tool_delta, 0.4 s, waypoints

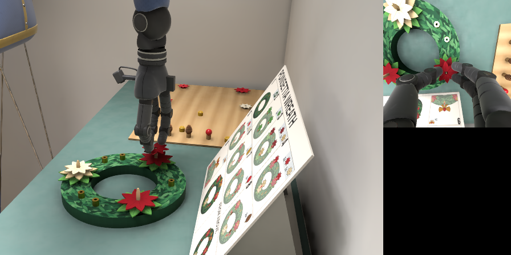R -75 393 835, 0 100 0, 26 0 96, 19, tips 0 -22 176, 15 19 177, -15 22 178. Base. Camera 476, 1 40 92, 100 -3 0

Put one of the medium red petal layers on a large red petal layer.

R500500510500500500485t500506498i500497499m500493498 B500500500
